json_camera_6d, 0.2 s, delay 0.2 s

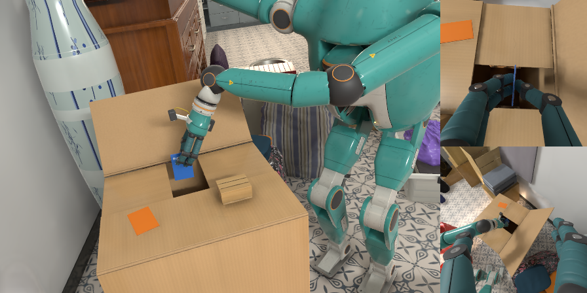R -125 -448 911, -28 95 -12, -78 -15 61, 126, tips 0 -75 146, 12 74 147, -12 74 147. L -101 36 939, -38 86 33, -25 -44 86, 0, tips 0 8 145, 12 -5 146, -12 -6 146. Camera 1259, -14 -87 -48
{"right": {"position": [-0.125, -0.448, 0.911], "rotation": [-0.563, -0.263, -0.783, -0.778, -0.152, 0.610], "gripper": 0.126, "thumb": [0.000, -0.075, 0.146], "index": [0.012, 0.074, 0.147], "middle": [-0.012, 0.074, 0.147]}, "left": {"position": [-0.101, 0.036, 0.939], "rotation": [-0.893, -0.241, -0.381, -0.248, -0.442, 0.862], "gripper": 0.000, "thumb": [0.000, 0.008, 0.145], "index": [0.012, -0.005, 0.146], "middle": [-0.012, -0.006, 0.146]}}

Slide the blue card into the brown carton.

{"right": {"position": [-0.125, -0.448, 0.911], "rotation": [-0.563, -0.263, -0.783, -0.778, -0.152, 0.610], "gripper": 0.126, "thumb": [0.000, -0.075, 0.146], "index": [0.012, 0.074, 0.147], "middle": [-0.012, 0.074, 0.147]}, "left": {"position": [-0.096, 0.097, 0.971], "rotation": [-0.890, -0.249, -0.383, -0.248, -0.441, 0.863], "gripper": 0.000, "thumb": [0.000, -0.003, 0.139], "index": [0.012, 0.004, 0.142], "middle": [-0.012, 0.004, 0.142]}}
